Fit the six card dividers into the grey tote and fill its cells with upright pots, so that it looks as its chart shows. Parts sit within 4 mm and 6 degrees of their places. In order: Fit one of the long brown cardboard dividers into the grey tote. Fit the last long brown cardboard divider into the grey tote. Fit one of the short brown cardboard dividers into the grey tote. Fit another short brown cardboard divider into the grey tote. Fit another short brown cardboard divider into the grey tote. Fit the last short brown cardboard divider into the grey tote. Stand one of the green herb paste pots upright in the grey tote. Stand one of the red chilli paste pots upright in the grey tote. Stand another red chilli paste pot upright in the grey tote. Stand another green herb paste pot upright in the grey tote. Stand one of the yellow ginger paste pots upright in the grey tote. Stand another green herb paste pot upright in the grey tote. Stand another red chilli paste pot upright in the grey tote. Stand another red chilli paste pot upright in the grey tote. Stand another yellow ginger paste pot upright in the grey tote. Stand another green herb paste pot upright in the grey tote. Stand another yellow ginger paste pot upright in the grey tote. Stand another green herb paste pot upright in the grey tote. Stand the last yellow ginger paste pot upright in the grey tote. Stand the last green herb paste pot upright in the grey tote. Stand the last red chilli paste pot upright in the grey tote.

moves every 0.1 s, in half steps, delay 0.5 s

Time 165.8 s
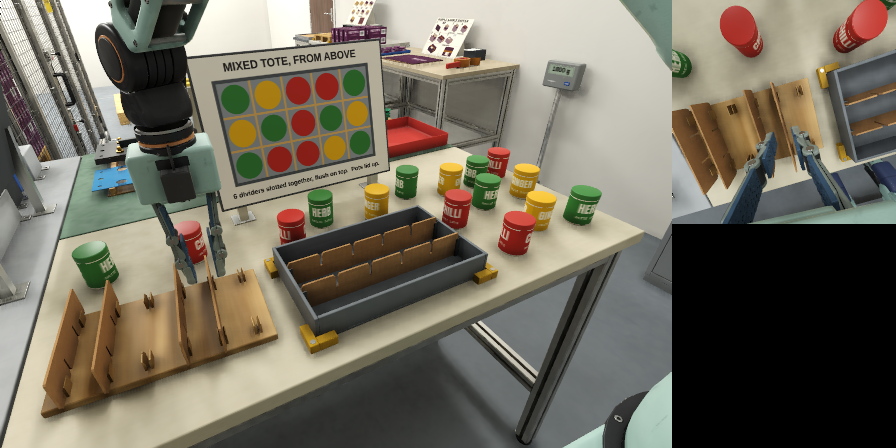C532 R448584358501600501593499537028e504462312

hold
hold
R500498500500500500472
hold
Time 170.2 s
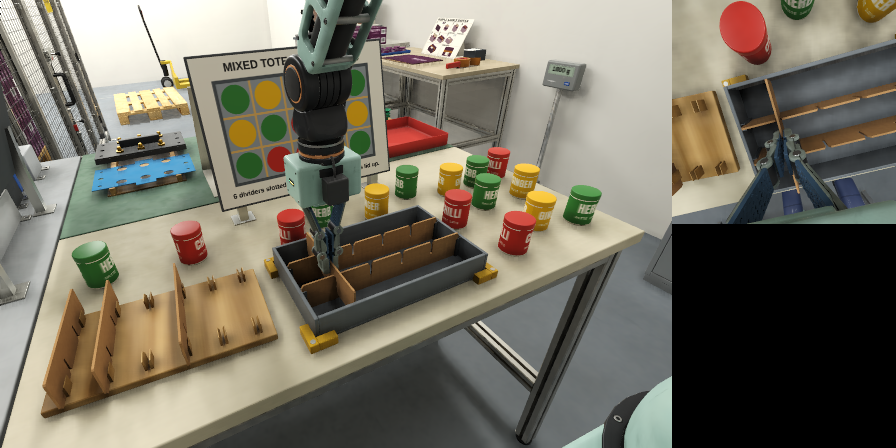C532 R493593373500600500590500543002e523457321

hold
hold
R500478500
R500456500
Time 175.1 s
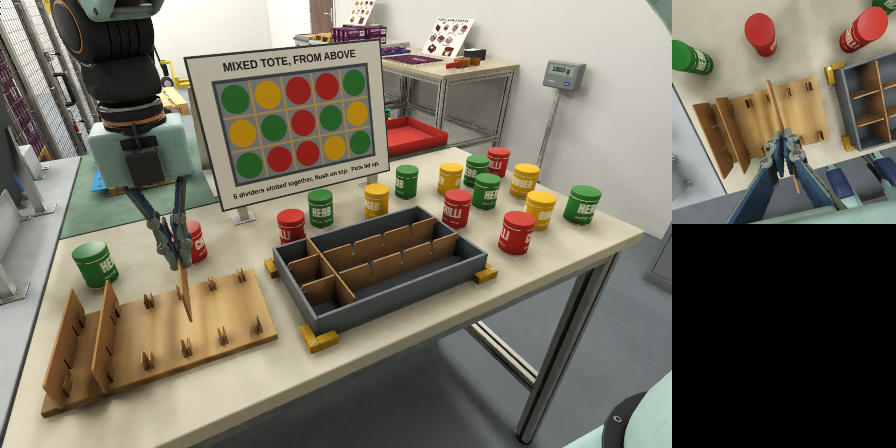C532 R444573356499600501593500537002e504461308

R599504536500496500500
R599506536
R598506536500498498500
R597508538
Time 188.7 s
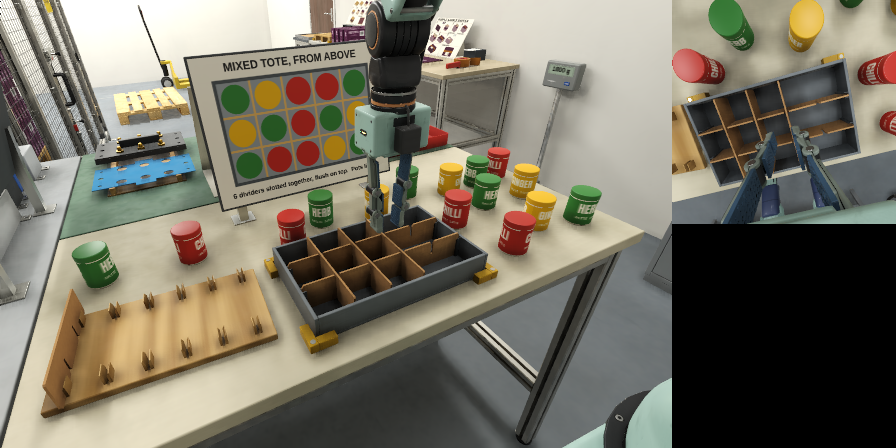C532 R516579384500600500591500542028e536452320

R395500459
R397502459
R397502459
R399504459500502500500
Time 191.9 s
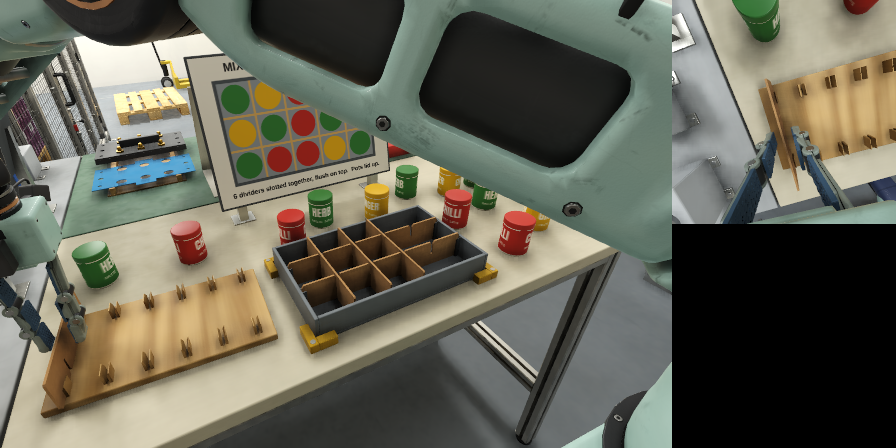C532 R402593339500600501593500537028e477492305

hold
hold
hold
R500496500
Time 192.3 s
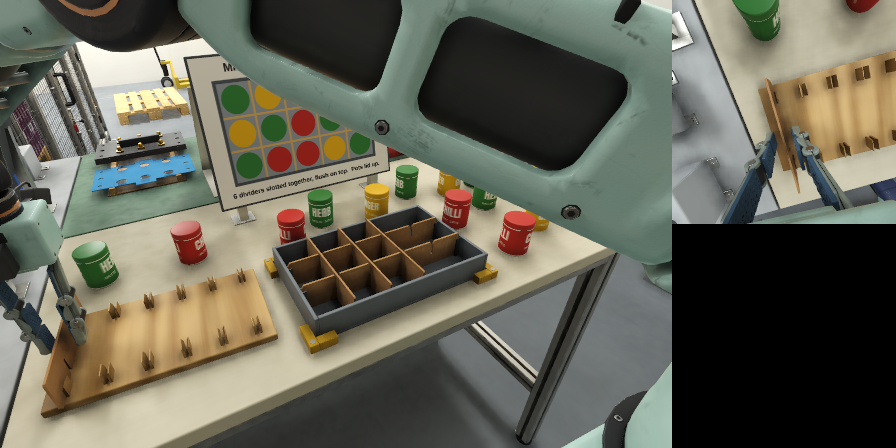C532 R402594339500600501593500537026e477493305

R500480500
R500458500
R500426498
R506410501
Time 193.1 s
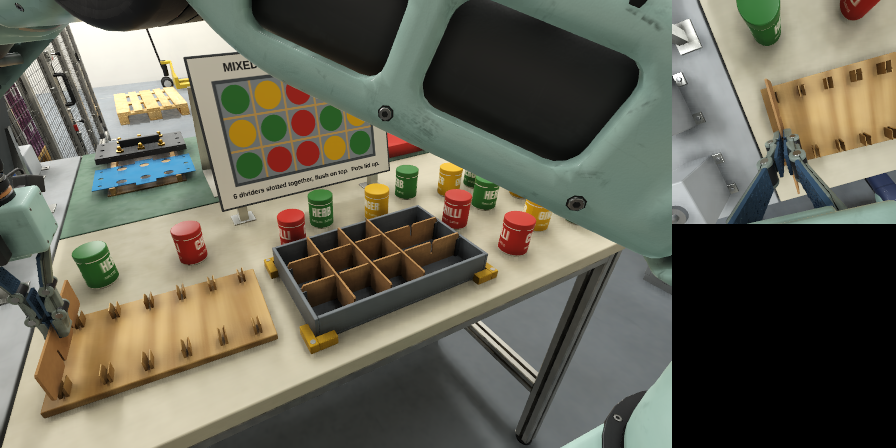C532 R402588339500600501593500537002e477491304

R597492538
R597494538
R597496538498498498500
R597498538
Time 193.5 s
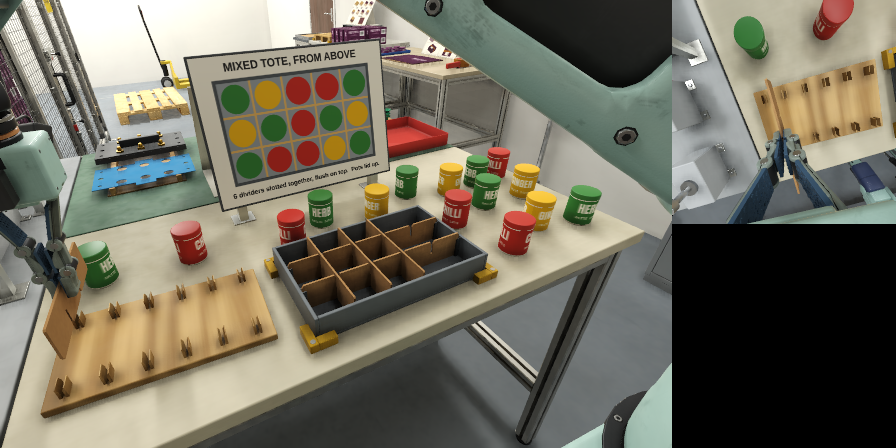C532 R412574343499600501593500537002e485478304

R597500540
R595500540
R595500538500498500500
R595500538
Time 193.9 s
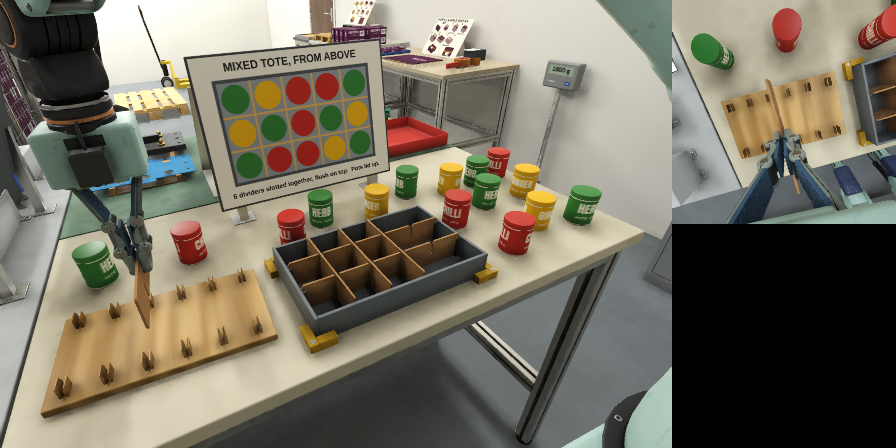C532 R433572351500600501592500538002e497464306

R597500540
R595500540500500498500
R595502538
R597502538500498498500
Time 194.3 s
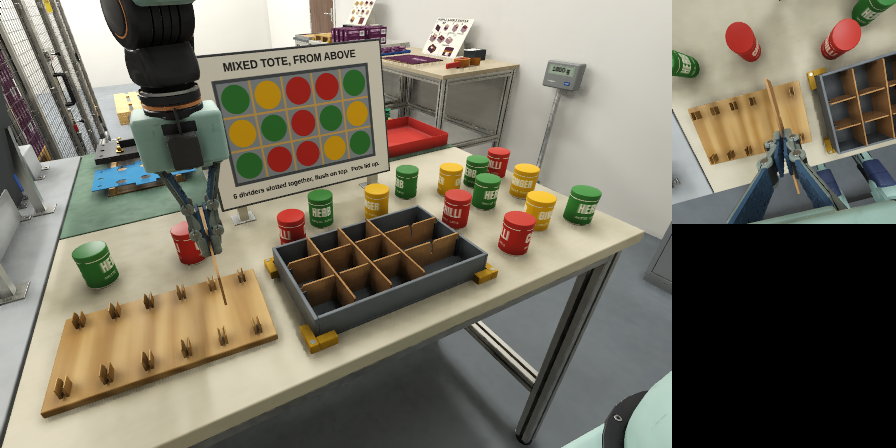C532 R454572360500600501592500539002e509457308

R599504540
R599502540
R597502540
R595504538500498500500
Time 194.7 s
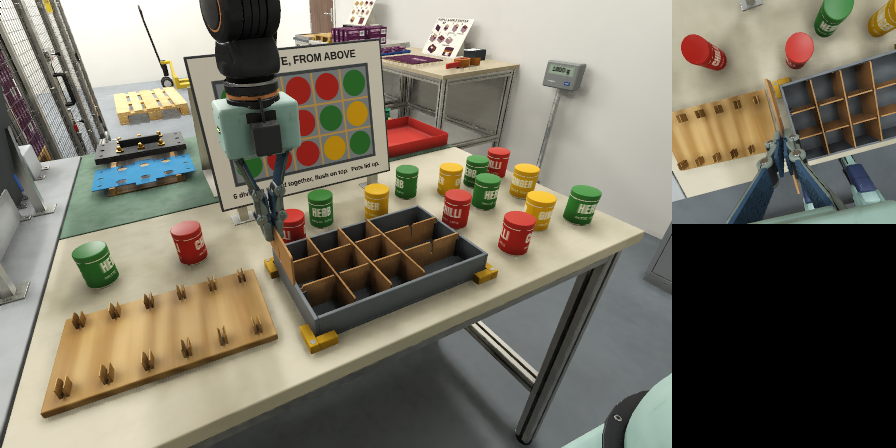C532 R475572368500600501592500540002e519452310

R597504540
R597502540
R597504540
R595504540e525506518
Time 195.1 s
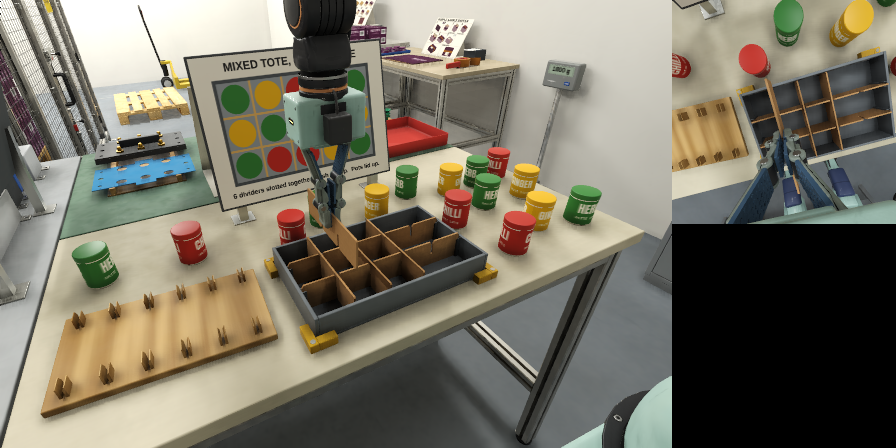C532 R497573377500600501591500540002e528450313

R587504536
R571504528500498498500
R544502517
hold
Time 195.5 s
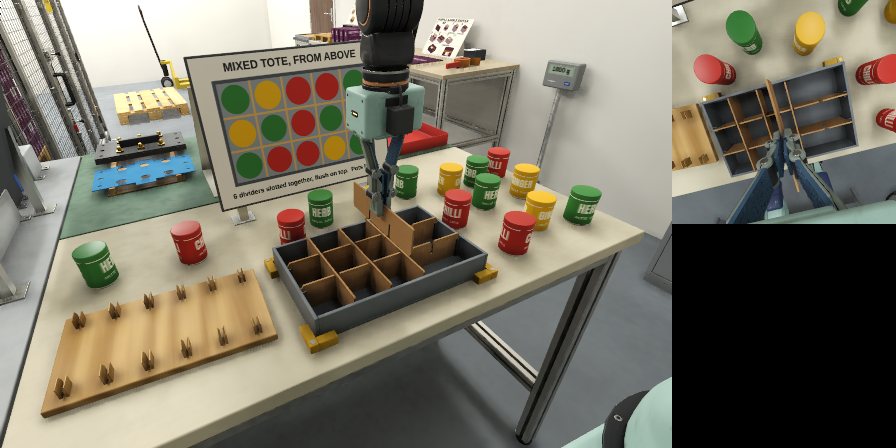C532 R518573385500600500591500541002e536450316

hold
hold
R500524502
R500546502
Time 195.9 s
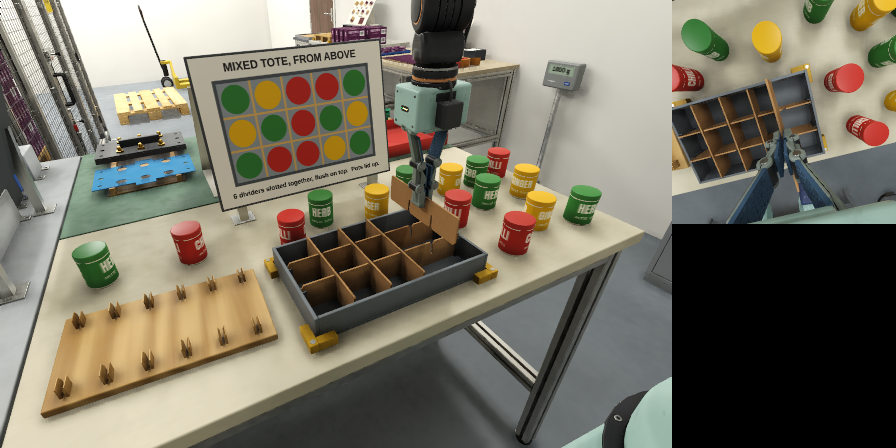C532 R536574392500600500591500542002e542451321

R500550502500500502500
R500538502
R500530500
R500530500
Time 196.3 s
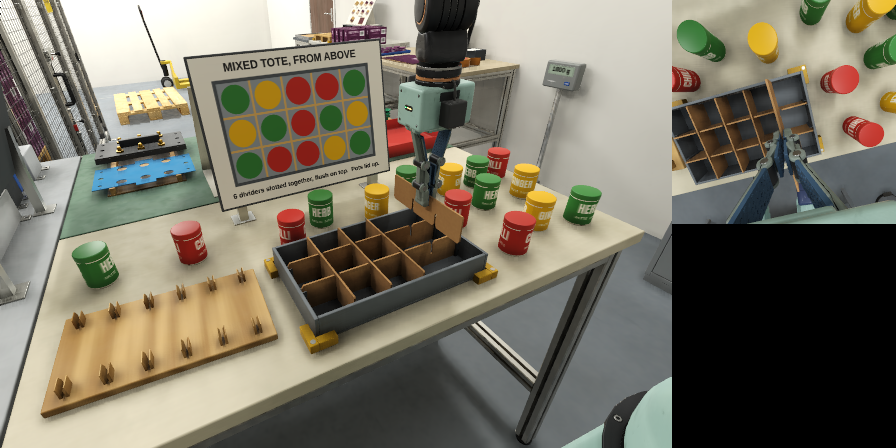C532 R536574392501600501591499542002e542451321

R500528500
R500524500
R500522500
R500520500
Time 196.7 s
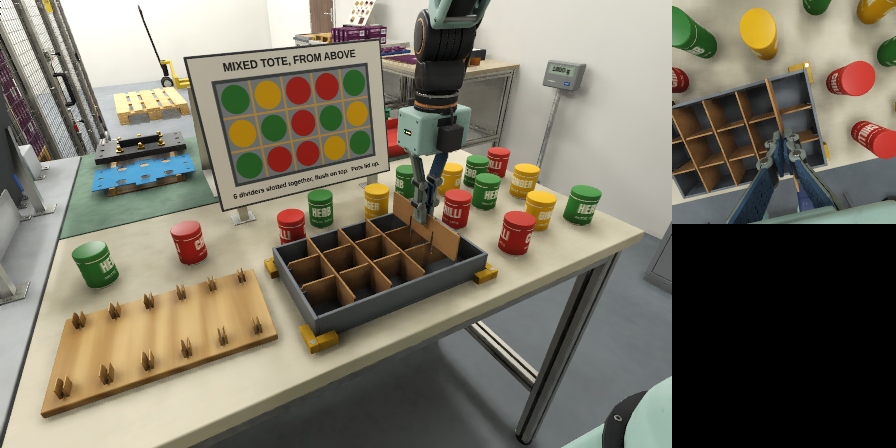C532 R536584393500600500591500542002e542455326

R500518500
R500518500
R500518500
R500514500500500500522
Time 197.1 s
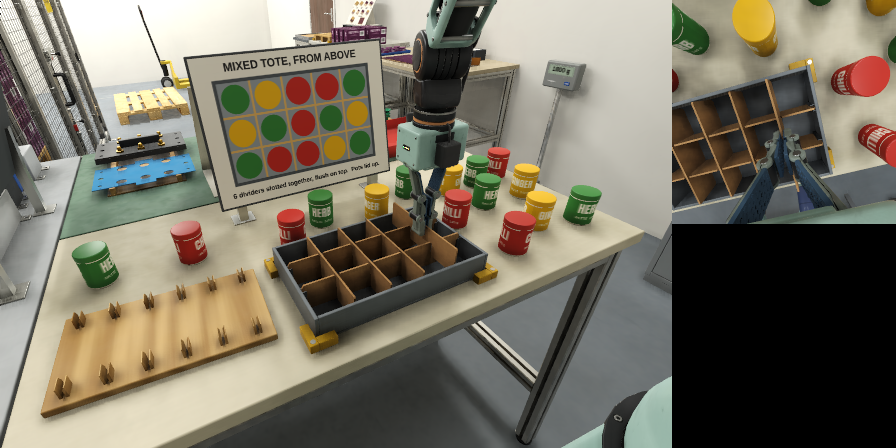C532 R536590393500600500591500542002e541458329

R500508498
hold
R500502500
hold
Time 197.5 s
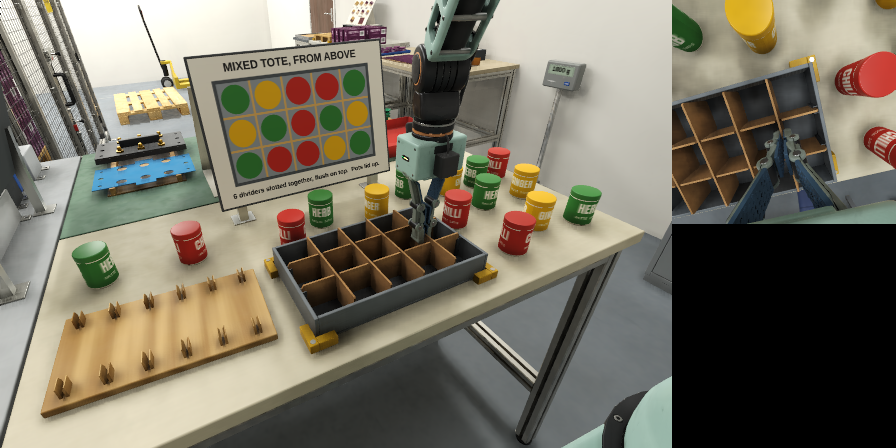C532 R536594393500600500591500542002e541460332

hold
hold
hold
R500478500
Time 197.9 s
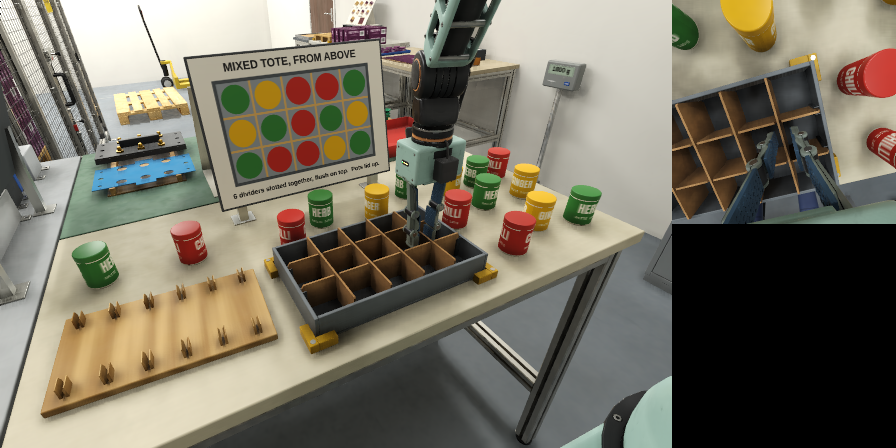C532 R536596393500600500591500542028e541461333

R500456500
R500436498
R492428499500502500540
R458438499500510500500
R421456497500520500500
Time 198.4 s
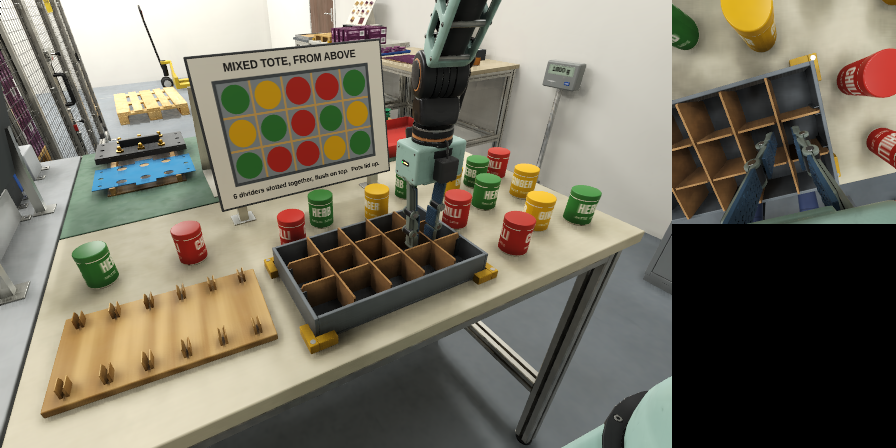C532 R536596392500600500591500542028e541461333

R397478498500524500500
R389490496498526500500
R387498496498526500500
R391500497500524500500
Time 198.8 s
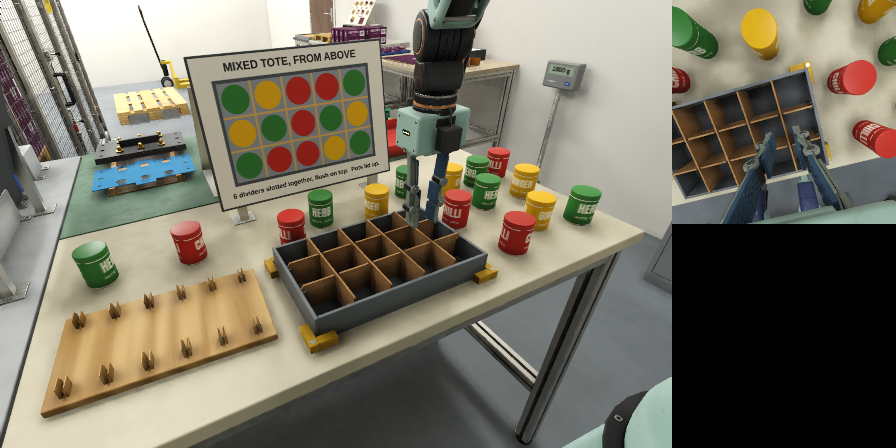C532 R535582392500600501591500541034e542455326

R391500497500524500500
R389502496500526500500
R387504496500526500500
R391504497502524502500
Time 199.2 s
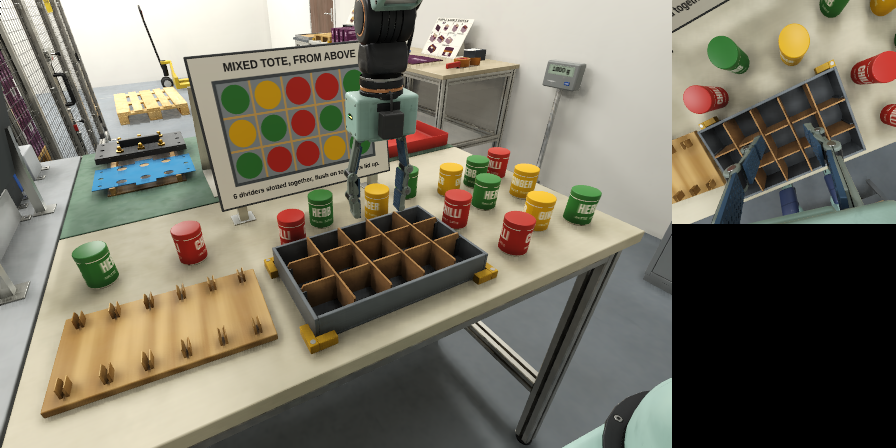C532 R512577392500600500597500523068e532455322

R391504497502524502500
R389506496500526502500
R389508496500526500500
R393508497502524500500
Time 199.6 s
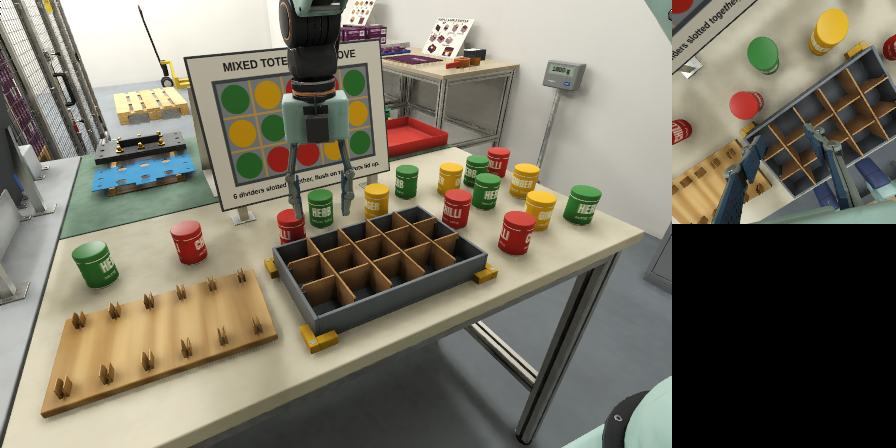C532 R488577391501600500600499504068e520460323

R391506497502524502500
R391506499500524502500
R399508500500522502500
R417508499502520502500
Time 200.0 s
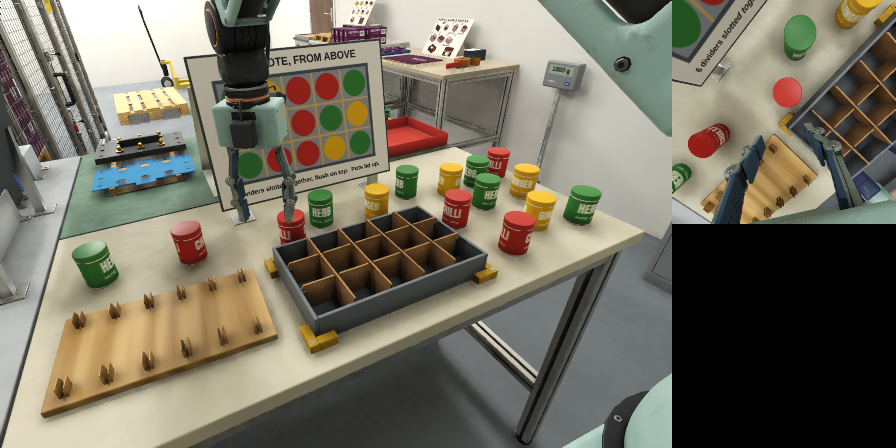C532 R464578390501600500599499485068e507468323

R454504499
R484500499
R500498502500500500500
hold
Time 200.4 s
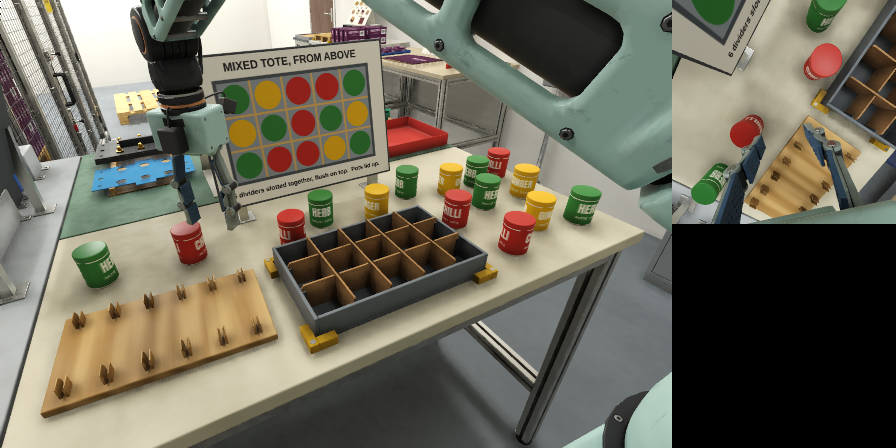C532 R440579390501600500595499467068e495483324

hold
hold
R500500500
B501502500
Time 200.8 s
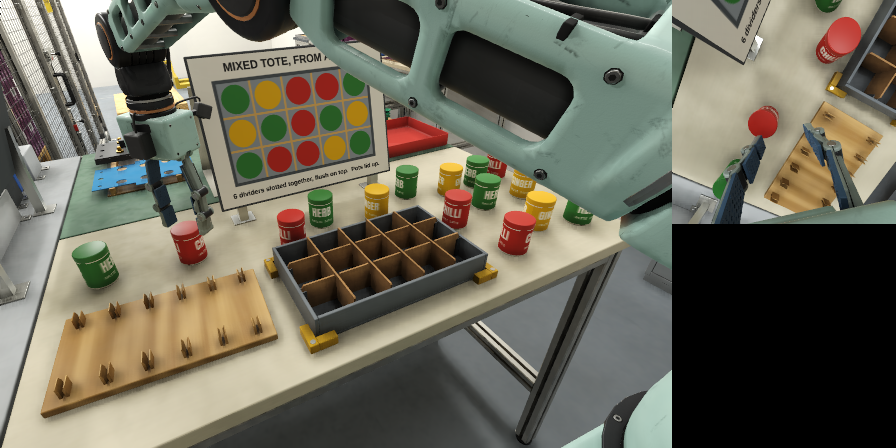C532 R431580389501600501592500461068e489493325

B503506501
B506513503
B509520504
B511526505
B513531505
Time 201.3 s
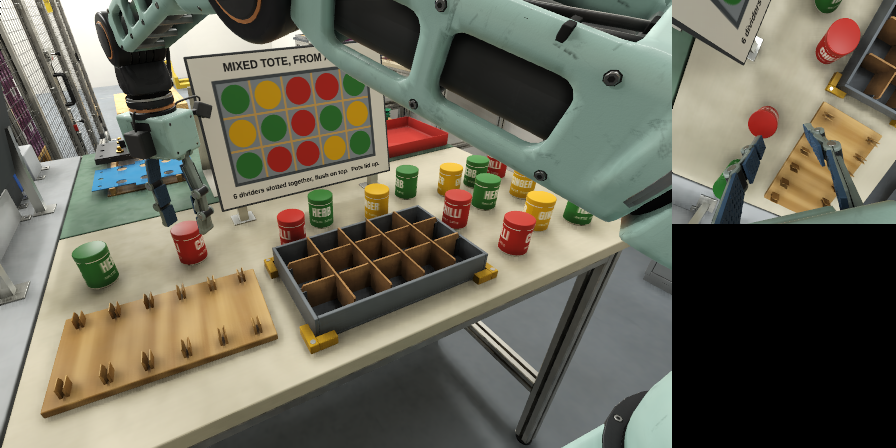C532 R431580389501600501592499461068e489493325

B514533506
B515533506
B515532506
B514531506
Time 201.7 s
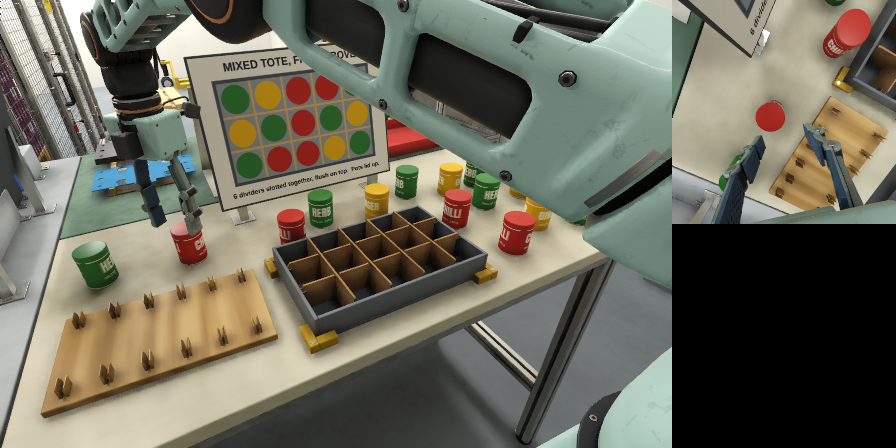C532 R425580389501600501592500462068e483493325

B512528506
B509523505
B507516503
B504508501
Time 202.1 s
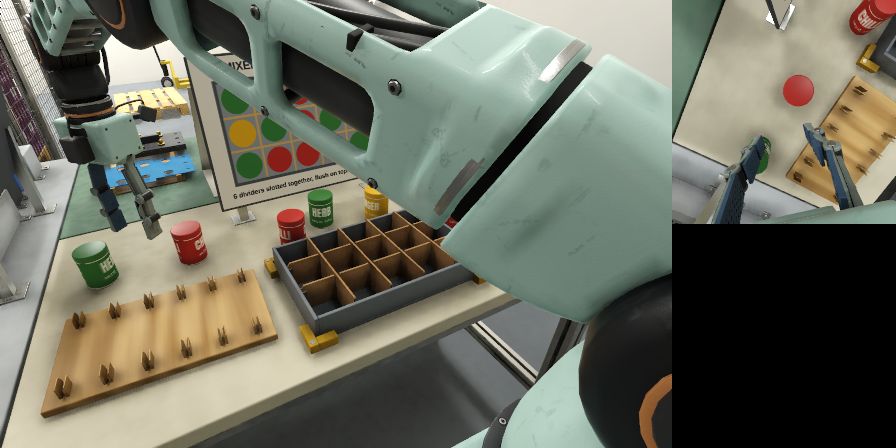C532 R407580387501600501593499463068e467493324

hold
hold
hold
hold
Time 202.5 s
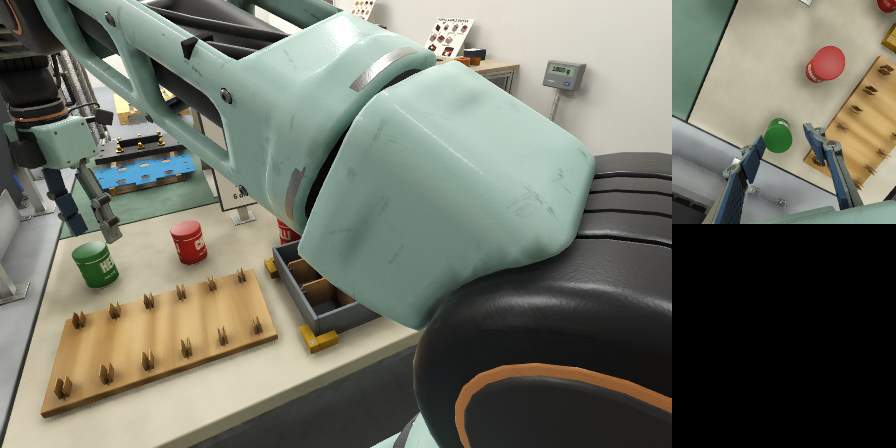C532 R392580385501600501594499465068e453494323

R495526493
R490548488
R492550490500498500500
R496530497
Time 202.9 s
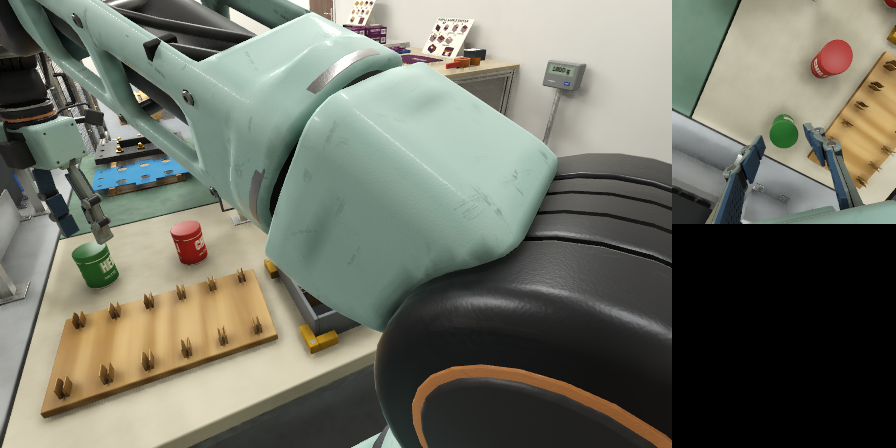C532 R390580384501600501594499465068e450494323

R500514500
hold
hold
R500498500500500500477
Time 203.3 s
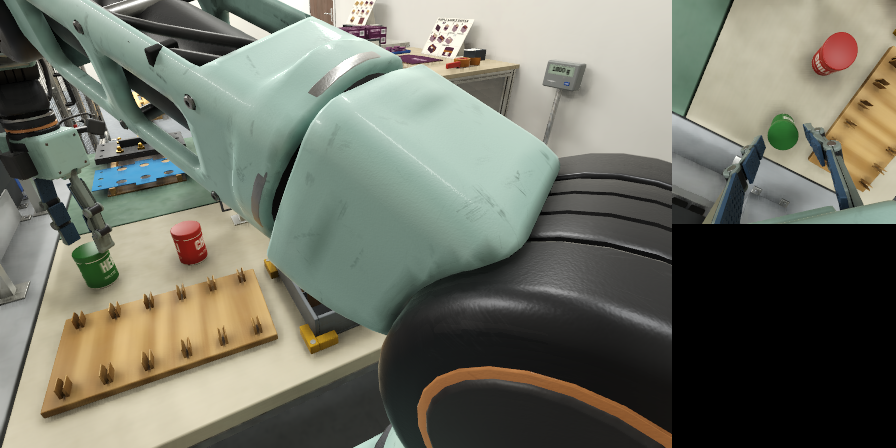C532 R389586383501600501594499465068e449495323

hold
hold
hold
hold
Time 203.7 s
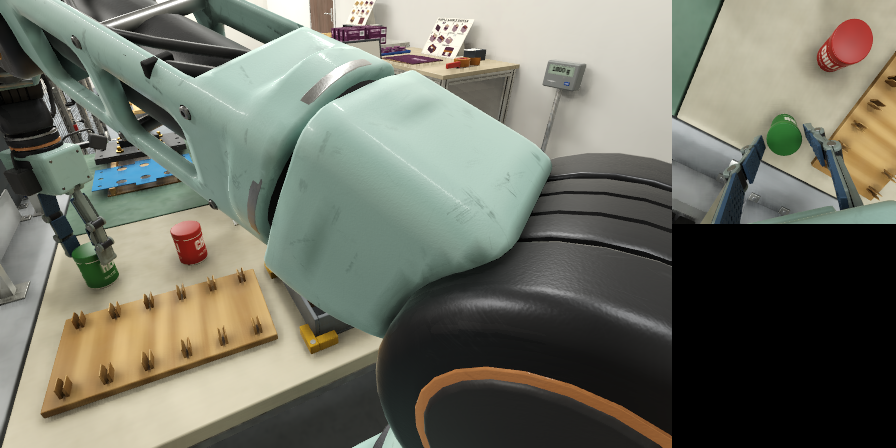C532 R388590383501600501594500466068e449497323

hold
R500496500
R500468500500500500490
R500436500
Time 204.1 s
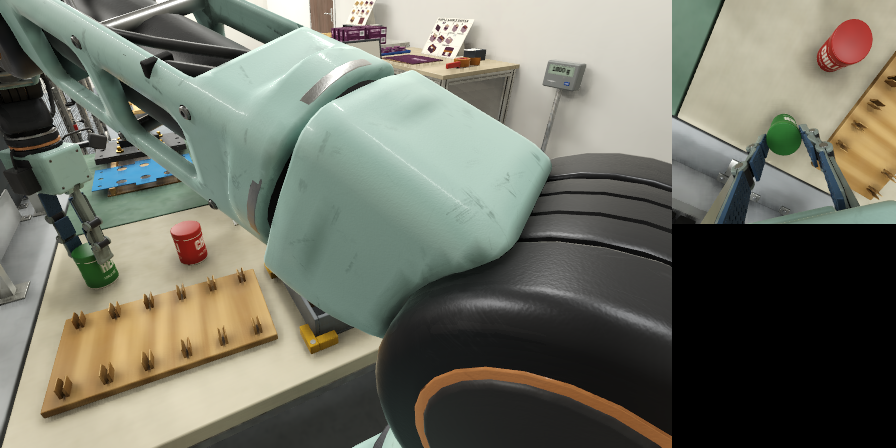C532 R388590383501600501594500466053e449497323

R500408500
R506402499
R539420500
R576448499
R600470498
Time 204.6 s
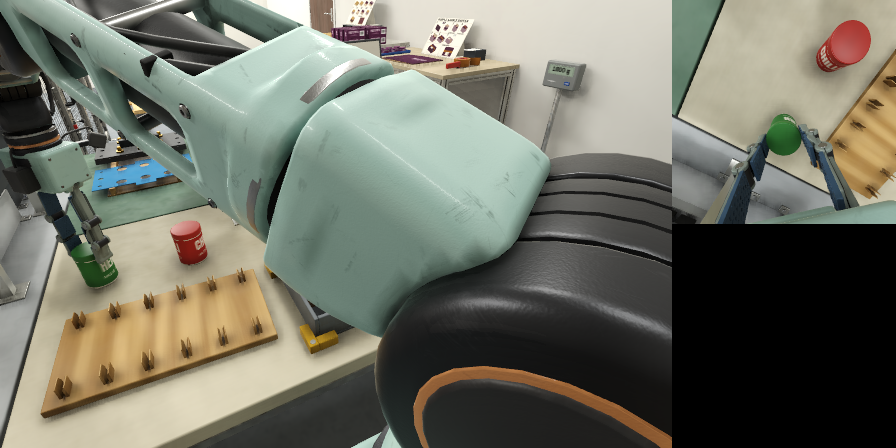C532 R388588383501600501594499466053e449496323

R608484500
R611494498
R606498499
R606498499
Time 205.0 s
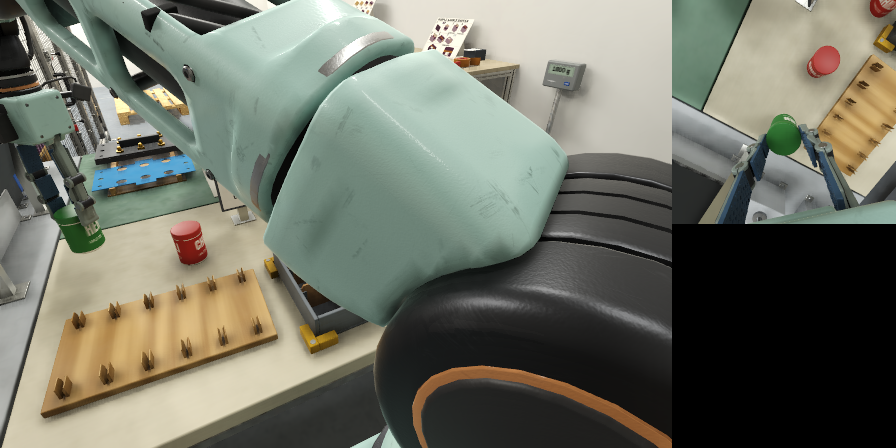C532 R391569383501600501594500466052e453486320

R606500499
R610502500
R610502500
R610504500
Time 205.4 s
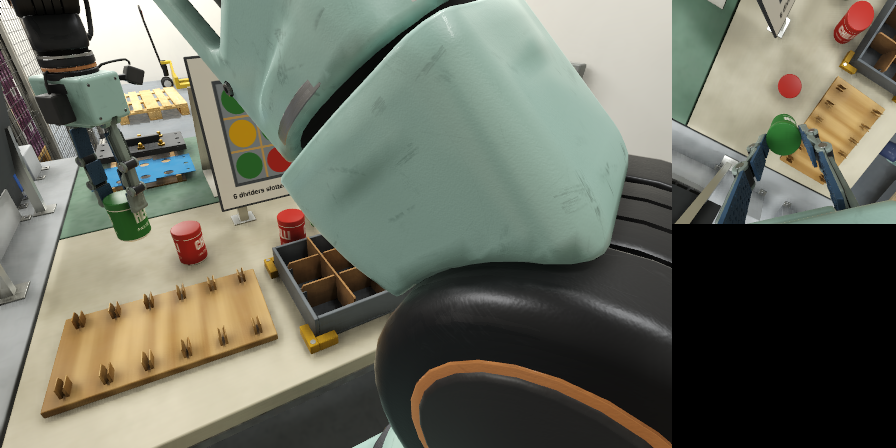C532 R414565383500600501594501466052e465466316

R606504499
R608506500
R606504501
R600504502
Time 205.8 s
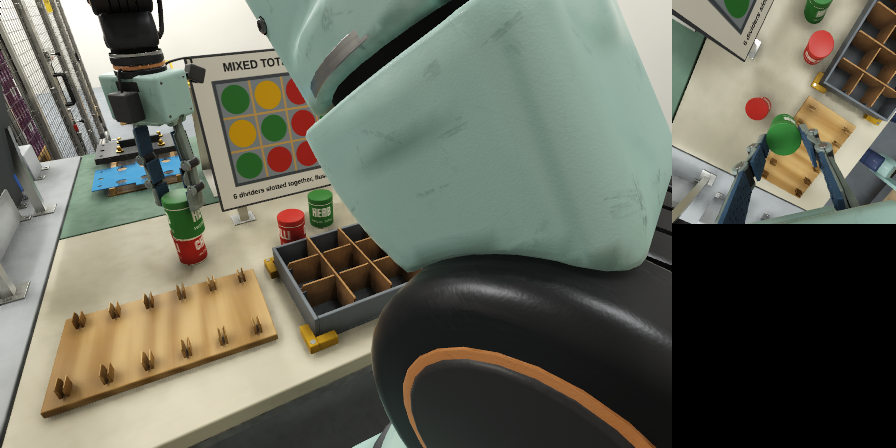C532 R437565382500600501594500466052e477456313

R584504501500500500500
R549504500
R515500499
hold
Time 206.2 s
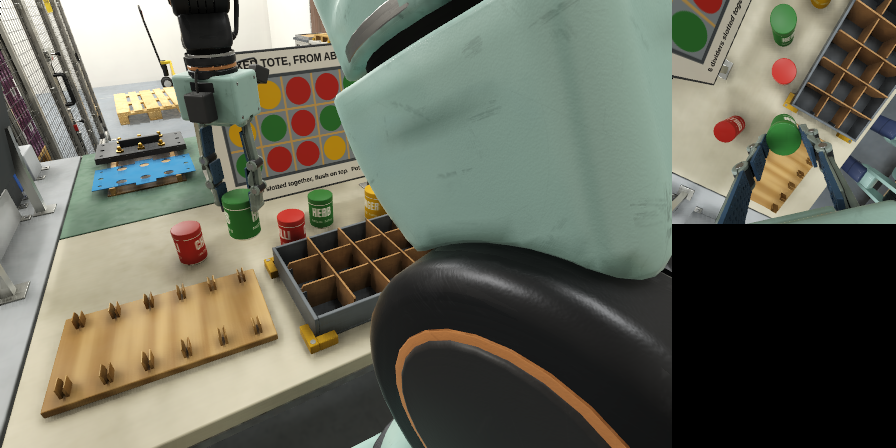C532 R461566382500600501594500466052e487450311

hold
R502526502
R503552505500502498500
R501560504
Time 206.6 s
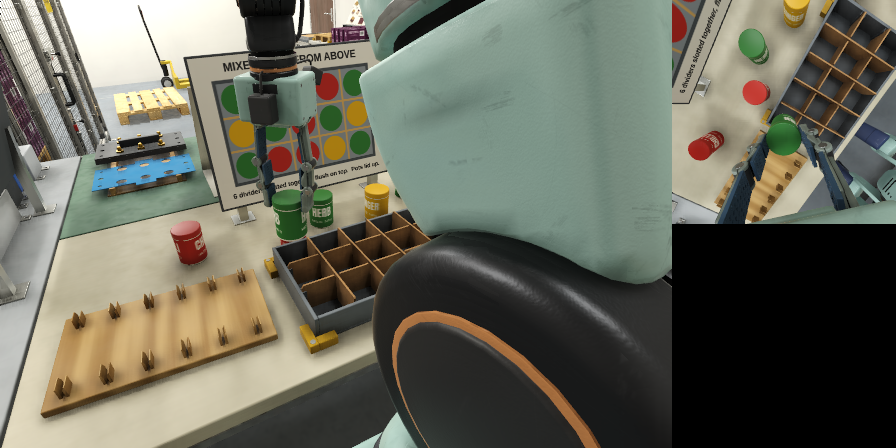C532 R479567382499600501594501466052e494447311

R500552500
R502540498
R500530500
R500524500
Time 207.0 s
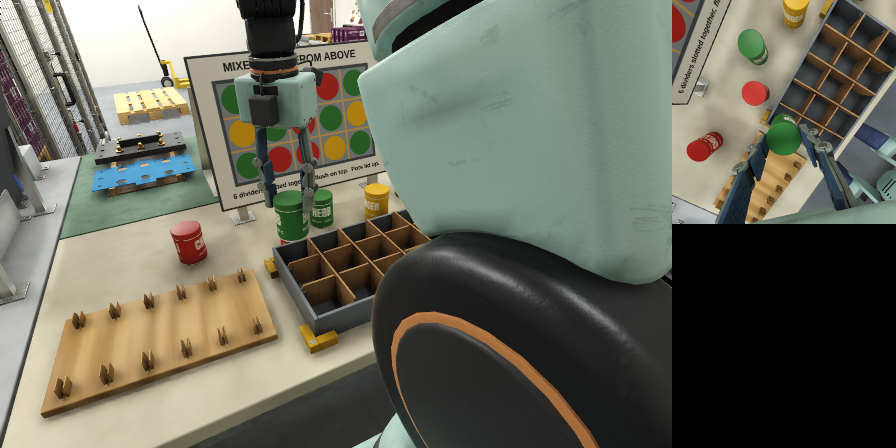C532 R479569382500600501594500466052e494448312

R500524500
R500524500
R500522500500500500515
R500514500
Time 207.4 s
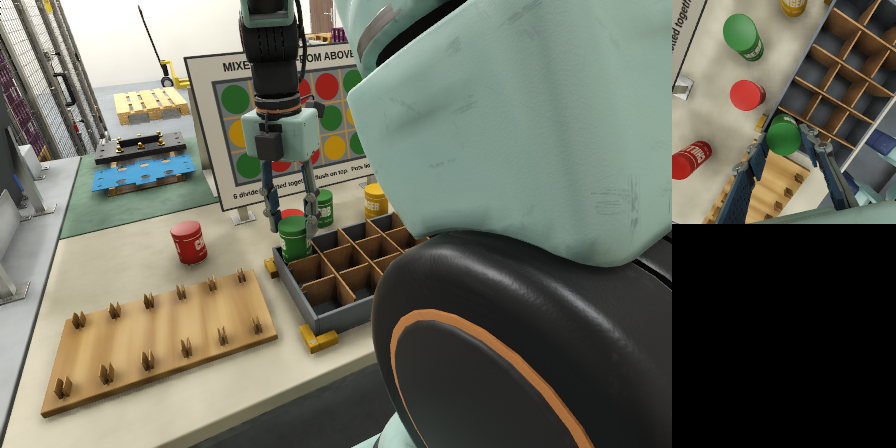C532 R479581383501600501594499465052e491452317

hold
hold
hold
hold
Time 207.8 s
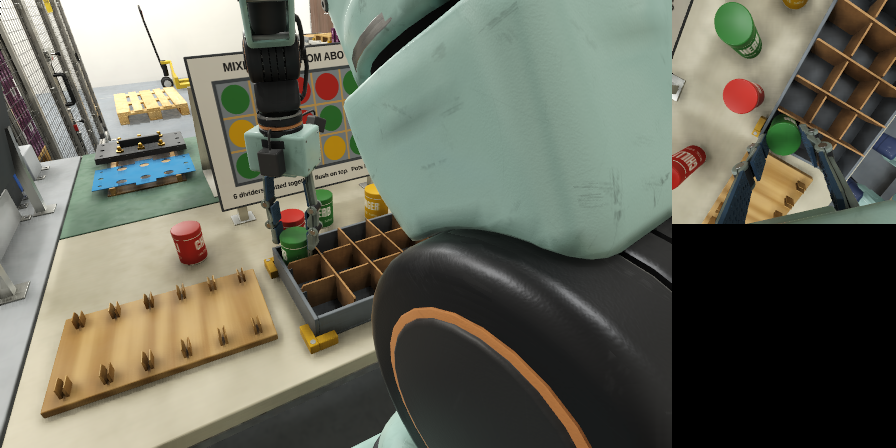C532 R479587383501600501594499465052e489455320

R500472500
R494448501
R463444509
R429458518
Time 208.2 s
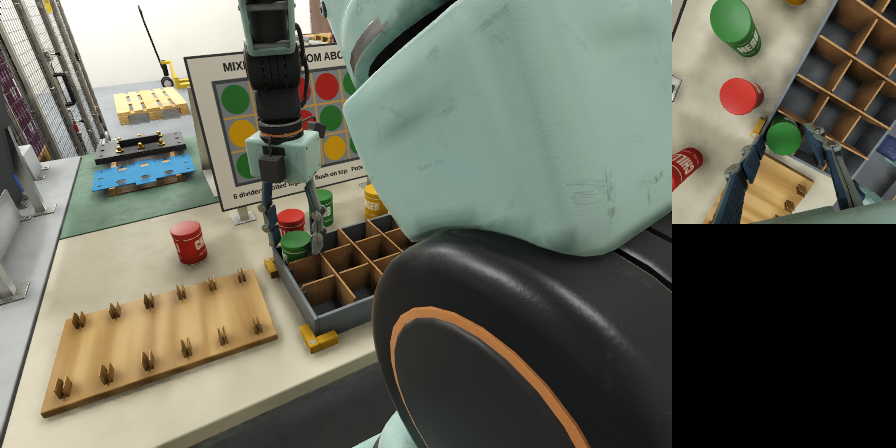C532 R479588383501600501594499465068e489456321

R405478525
R394494527
R394504529
R394508529500500502500
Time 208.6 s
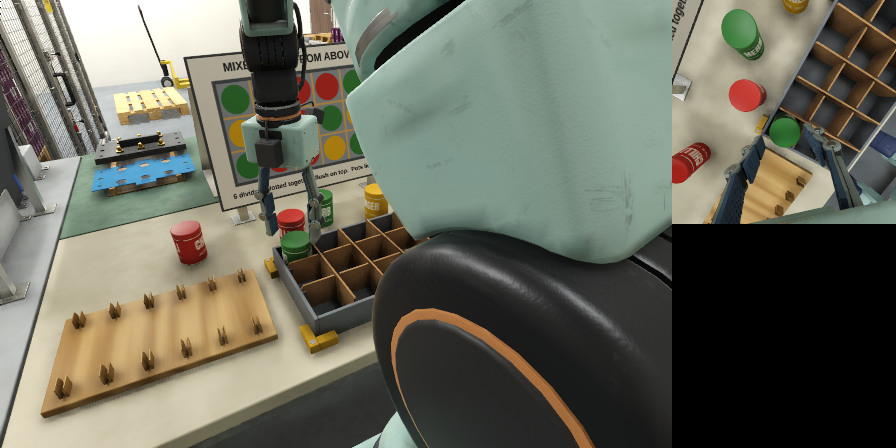C532 R478581383501600501594499465068e490453318

R392510527
R394510527
R405510525
R420510522
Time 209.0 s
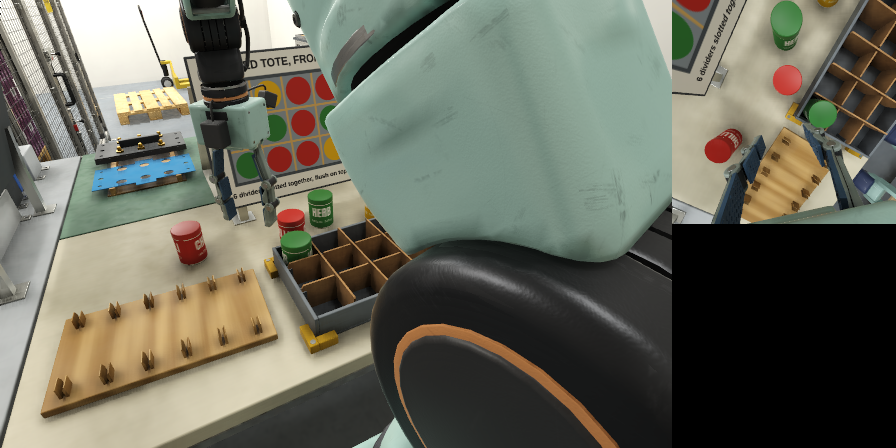C532 R457577389502600501594499465068e482457319

R450508514
hold
hold
hold
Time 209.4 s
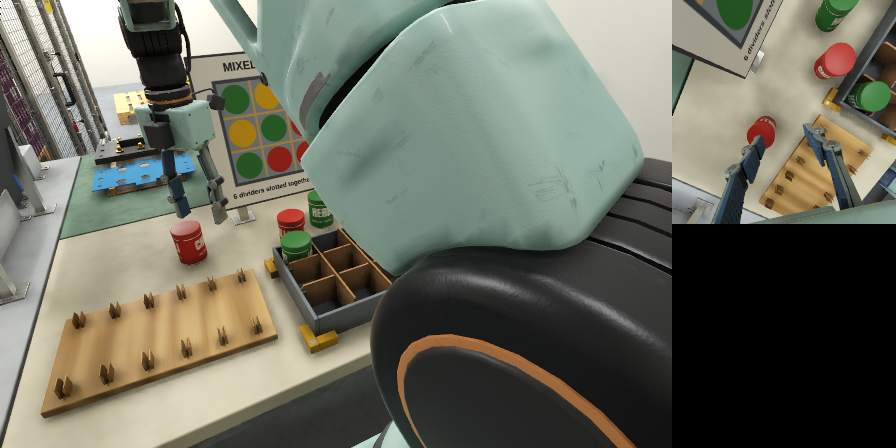C532 R434579395502600500594499465068e471468324

hold
hold
R500526502500498502500
R501550504
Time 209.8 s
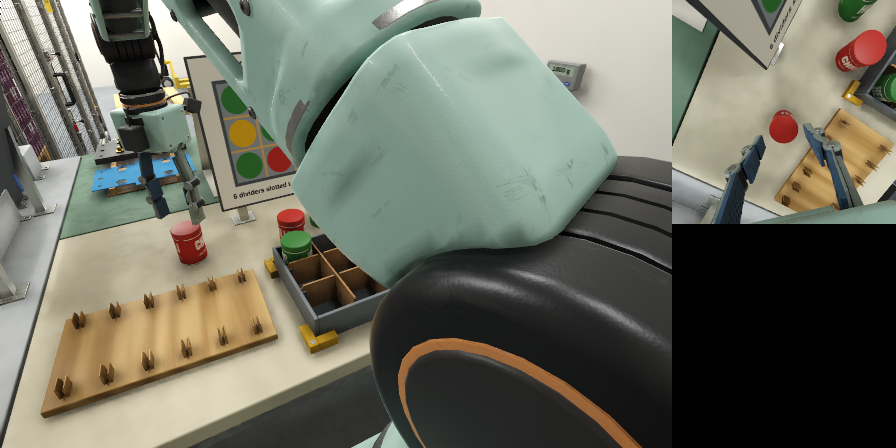C532 R426580397501600501594499465068e466476327

R502550502
R500530502
R500514498
hold
hold
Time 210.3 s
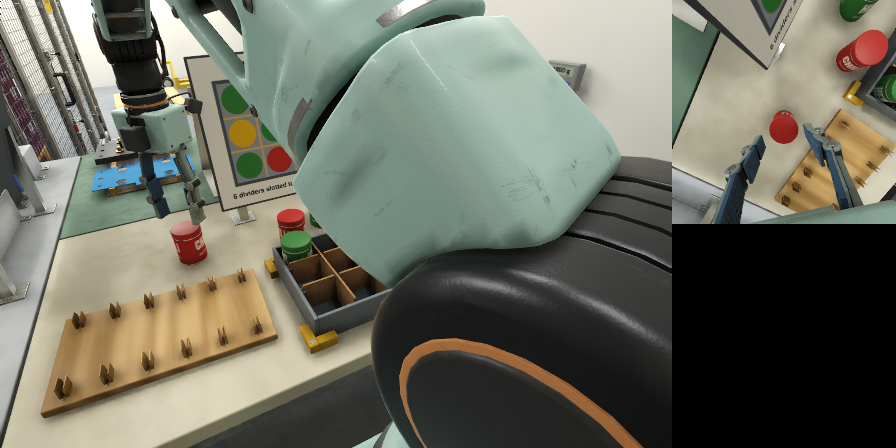C532 R426582398500600501594500466068e466476327

R500498500500500500477
R500500502
hold
hold
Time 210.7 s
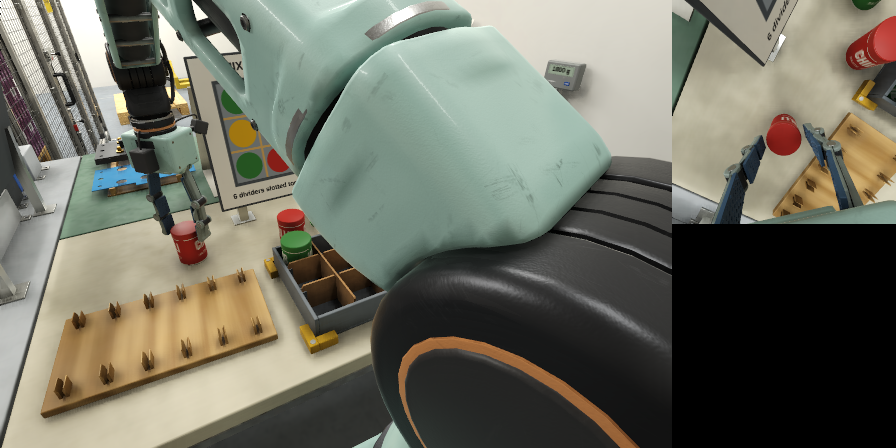C532 R426590398500600500594500466068e465480329

hold
hold
R500496500500500500491
R500468500
